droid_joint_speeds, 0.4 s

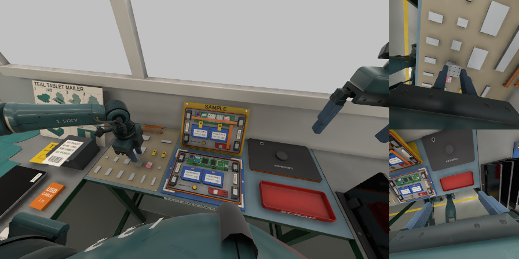R joints 119 59 -94 112 -68 103 -125, 386 -255 1058, 0 0 -100, 0 -100 0, 110. L joints 90 67 -108 114 -98 73 -40, 394 311 804, 0 1 -100, 100 3 0, 29. Torso joints 332. Base. Head 12 43. Camera 110 17 1265, 71 15 -69, 21 -98 0

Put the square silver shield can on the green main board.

[0.00, 0.00, 0.00, 0.00, 0.00, 0.00, 0.00, 0.00, -0.09, -0.69, 0.15, -0.12, 0.02, 0.08, 0.54, 0.77, 0.000, 0.000, 0.000, 0.000, 0.00, 0.00]
